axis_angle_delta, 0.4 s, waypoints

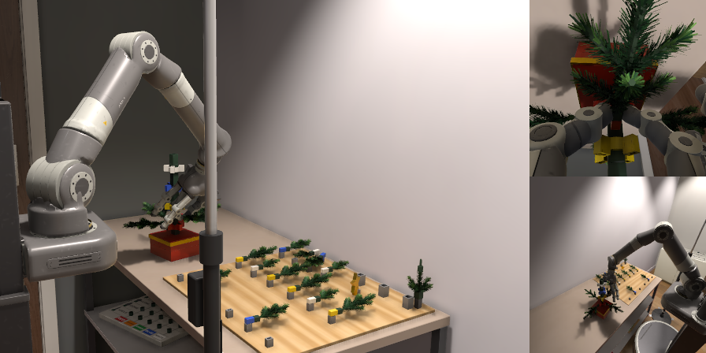R 503 369 906, -19 43 -88, -96 -27 8, 7, tips 0 -16 175, 30 94 177, 0 13 178, -30 93 176. Base. Camera -204 -1408 1436, 48 85 -21, 87 -49 1

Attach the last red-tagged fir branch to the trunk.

position: -0.1 0.0 -1.4; rotation: -0.85 0.21 0.49 0.3; gripper: 0.0; thumb: 0.0 0.9 -0.3; index: 0.0 0.0 0.0; middle: 0.0 -1.3 -0.5; ring: 0.0 0.1 0.0
base: 0.0 0.0 0.0
